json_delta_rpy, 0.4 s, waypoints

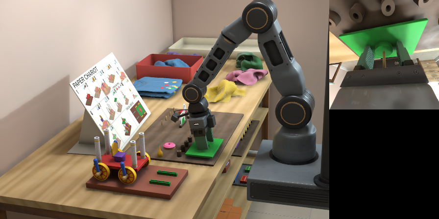R 361 -9 40, -17 1 -99, -2 -100 0, 57. Base. Camera -94 1675 815, 31 -88 -35, -95 -32 -5

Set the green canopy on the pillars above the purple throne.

{"arm": {"position": {"x": 0.0, "y": 0.0, "z": 0.9}, "grip": 0.35}}
